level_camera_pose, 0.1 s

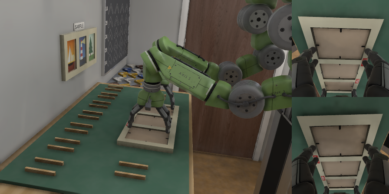R 81 427 1066, -2 99 -14, 99 0 -17, 125, tips 18 -71 146, 18 71 147, -18 71 146, -18 -70 146. L 43 426 852, 2 99 13, -99 0 17, 124, tips 18 70 146, 18 -70 147, -18 -70 146, -18 71 146. Base. Camera 489, 2 35 94, 100 -7 0
R520607516498599486599500483125t500500500i500500500m500500500r500500500 L511607463502599513401500517124t500500500i500500500m500500500r500500500 B500500500

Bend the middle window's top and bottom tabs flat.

R520605516498599486599500483126t500485493i500516492m500516492r500484493 L511605463502599513401500517126t500517493i500484493m500484493r500516493
